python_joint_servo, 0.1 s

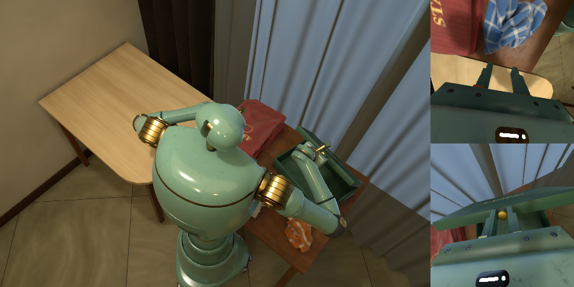R joints 17 52 -31 133 43 -114 109, 442 -340 294, 68 -35 -64, -46 -89 0, 21. L joints 27 40 -46 122 95 -131 6, 328 201 176, -1 0 -100, -99 15 0, 39. Torso joints 453. Base. Camera -495 -286 1615, 48 25 -84, 49 -87 2
right.servo_j([0.298, 0.901, -0.534, 2.321, 0.746, -1.990, 1.903])
right.gripper.move(0.021)
left.servo_j([0.467, 0.705, -0.811, 2.133, 1.654, -2.293, 0.109])
left.gripper.move(0.039)
torso.move(0.453)
base.move(0.000, 0.000, 0.000)

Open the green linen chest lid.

right.servo_j([0.373, 0.907, -0.516, 2.247, 0.748, -1.921, 1.829])
right.gripper.move(0.019)
left.servo_j([0.468, 0.704, -0.812, 2.131, 1.655, -2.293, 0.109])
